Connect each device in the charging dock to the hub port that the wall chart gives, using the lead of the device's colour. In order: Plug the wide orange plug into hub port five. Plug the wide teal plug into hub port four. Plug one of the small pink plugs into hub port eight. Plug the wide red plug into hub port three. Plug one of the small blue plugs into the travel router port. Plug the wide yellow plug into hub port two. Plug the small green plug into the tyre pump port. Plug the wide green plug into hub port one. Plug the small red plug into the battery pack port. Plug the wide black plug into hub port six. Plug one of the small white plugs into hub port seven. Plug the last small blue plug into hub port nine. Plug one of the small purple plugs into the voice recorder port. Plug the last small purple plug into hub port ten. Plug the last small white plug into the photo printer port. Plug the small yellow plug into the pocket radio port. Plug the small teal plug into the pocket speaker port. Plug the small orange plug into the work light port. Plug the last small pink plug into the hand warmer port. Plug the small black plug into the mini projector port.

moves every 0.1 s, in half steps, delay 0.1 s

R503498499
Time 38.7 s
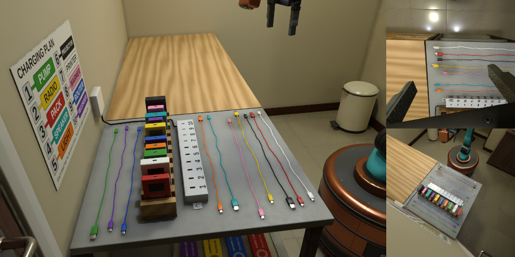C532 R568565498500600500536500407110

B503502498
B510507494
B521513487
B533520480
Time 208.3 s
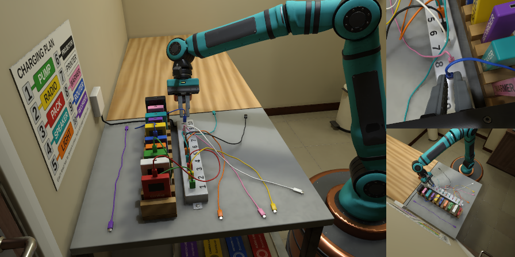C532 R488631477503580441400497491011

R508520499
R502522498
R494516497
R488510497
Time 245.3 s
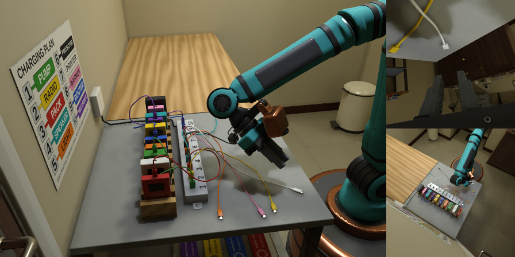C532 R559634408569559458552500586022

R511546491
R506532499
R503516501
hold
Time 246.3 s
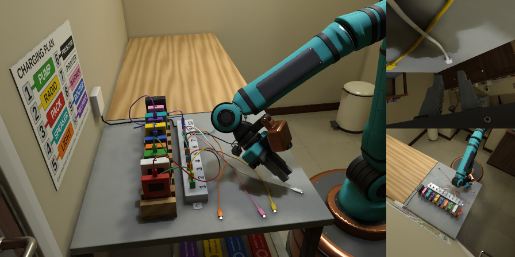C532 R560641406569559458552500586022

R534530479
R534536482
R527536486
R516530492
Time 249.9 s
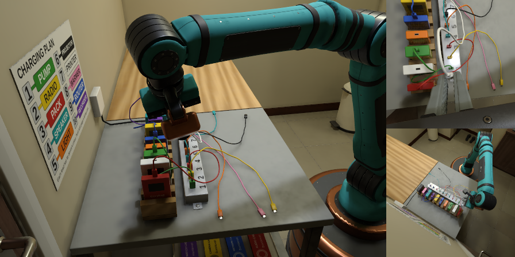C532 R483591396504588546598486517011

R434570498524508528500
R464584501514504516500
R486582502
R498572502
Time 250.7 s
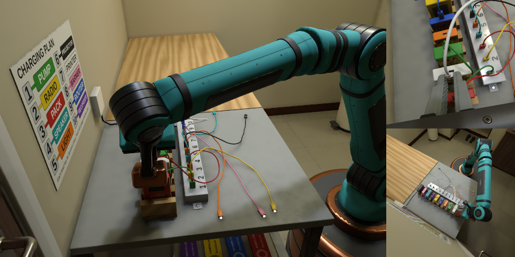C532 R471610396494581559599500511011

hold
hold
hold
hold
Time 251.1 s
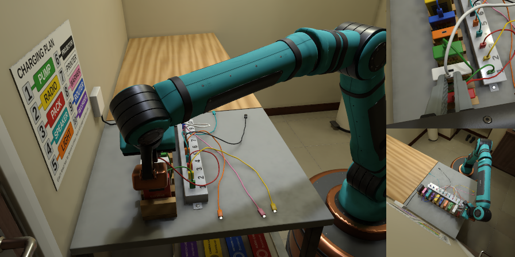C532 R471611396494581559599500511011

hold
R502496504
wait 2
R502498504
R501500508
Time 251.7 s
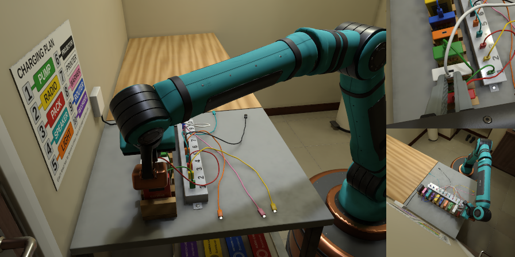C532 R471611396494581559599500511011

R500500514
R500500516
R500500518
R500500516
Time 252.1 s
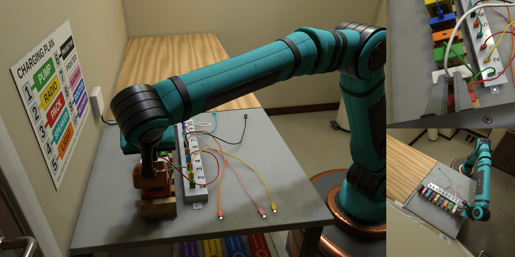C532 R471611398494581559599500511011

R500502514
R501506510
R503508506
R502512502
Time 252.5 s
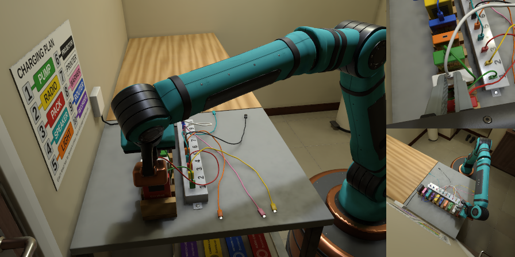C532 R471612399494581559599500511011

R502512502
R502512502
R502512504
R502514504
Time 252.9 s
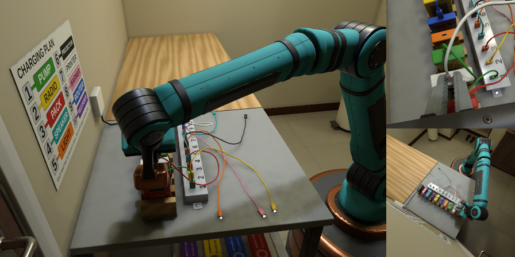C532 R471614399494581559599500511011

R502516504
hold
R502514502
R502510502
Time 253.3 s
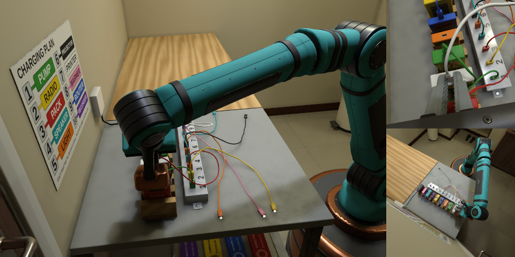C532 R471615399493580559599500511011

R502504502
hold
hold
hold
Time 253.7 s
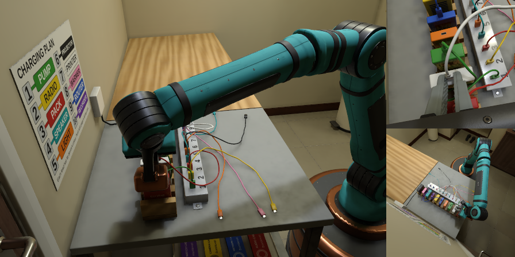C532 R471615399494581559599500511011

hold
R502496502
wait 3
R502496502500500500511
hold
hold
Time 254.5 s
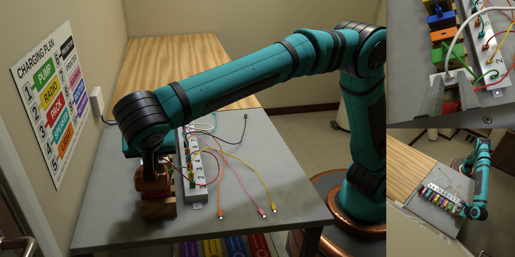C532 R471615399494581559599500511022

R502498502
R502496500
R502492496
R503480488
R504458478
R509434473498500502500
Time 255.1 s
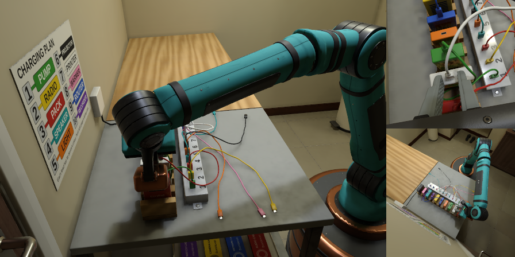C532 R471614398494581559599500511022

R515410471494500501500
R531400477484500500500
R556408486468500498500
R585430495450502499500
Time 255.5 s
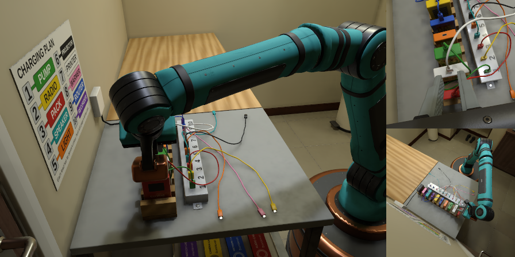C532 R473603394494582557599500511022

R616460505432502497500
R638486507420504497500
R648512507412504497500
R650536505408504495500
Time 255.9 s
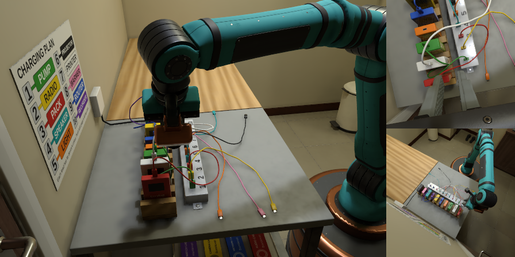C532 R491595394495597524600503509022

R646562503410504494500
R642584504412504495500
R638598504416504494500
R634608507418504494500
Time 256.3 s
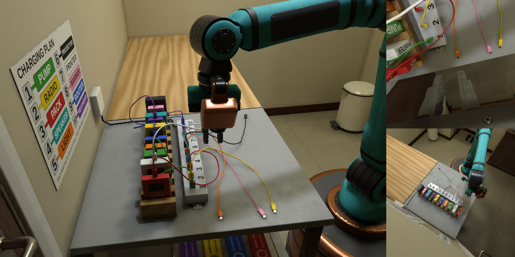C532 R513605394498597477600504506022

R632610508420504493500
R628612509422504494500
R620610509426504493500
R606606508436502494500
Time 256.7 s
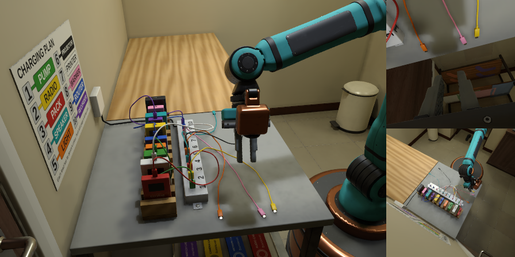C532 R533622395500579439600502504022

R582596509452502494500
R556582505466502497500
R532560505
R516540502
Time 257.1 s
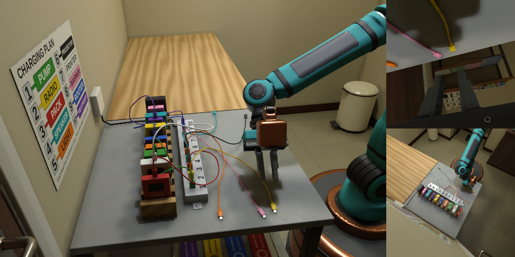C532 R545635396501562421600500502022

R508520500
R504508500
hold
hold
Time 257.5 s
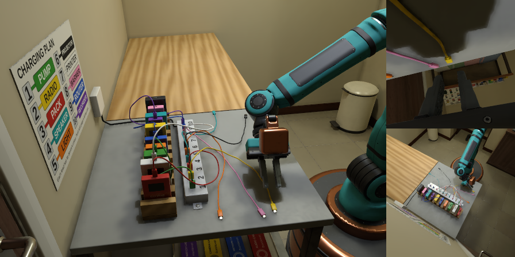C532 R547640396501559419600500502022

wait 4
R500498498
hold
hold
R502498500
hold
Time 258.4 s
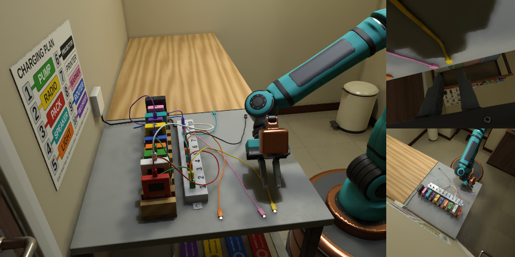C532 R547641396501559419600500502022

hold
R502504494
R502510484
R502520470
R503530460
R503534462
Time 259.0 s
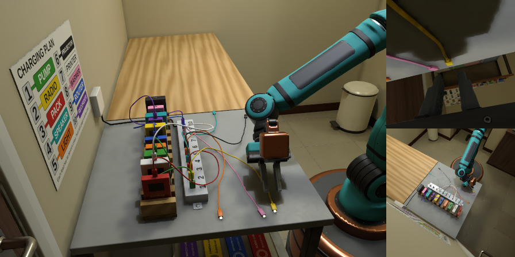C532 R547643393501559419600500502022

R503536470
R502530482
R502522492
hold
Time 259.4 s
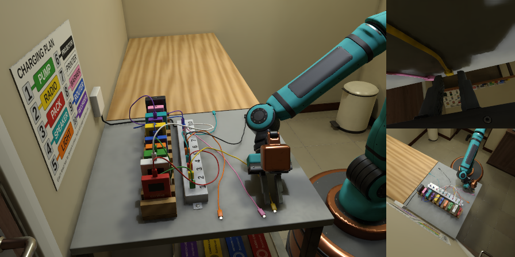C532 R547648388501559419600500502022

R502504500
hold
R502500500500500500478
hold
hold
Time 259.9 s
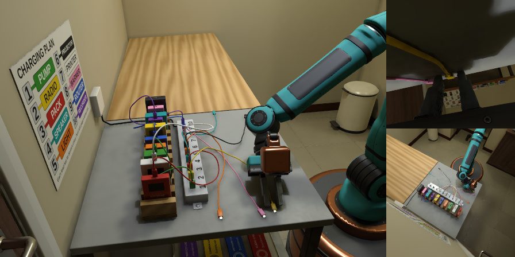C532 R547649388501559419600500502011

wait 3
R500492500
R498480500
R490456506506500502500
R478432516514498502500
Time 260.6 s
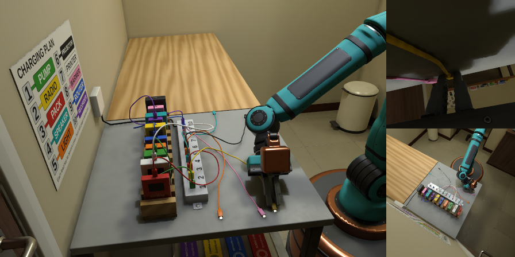C532 R546648388501559419600500502011

R455408531526498502500
R433394545538498503500
R413384558550500505500
R400382569558500506500
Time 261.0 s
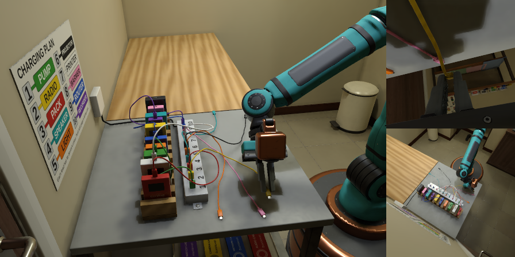C532 R539635393502569428600501503011

R392380575562500506500
R385382578564498506500
R383382580566498506500
R381384583568498507500
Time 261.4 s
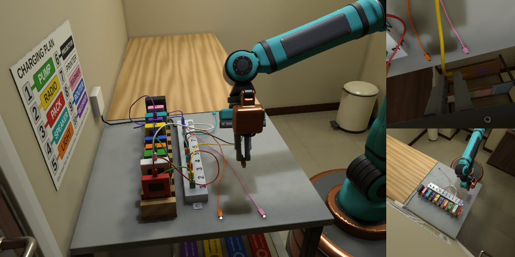C532 R523617404500589454600503504011

R380386584570498505500
R377390588572498506500
R372406591574498504500
R365426595578498505500
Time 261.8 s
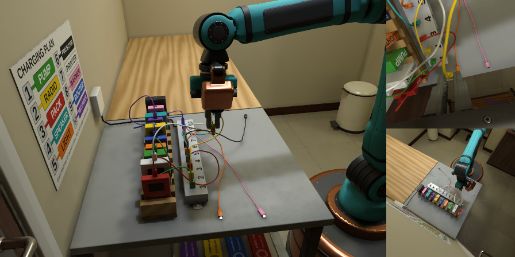C532 R504599417497599488600503507011

R358458600582498504500
R356486601584498505500
R364518595580496503500
R380544582572496502500
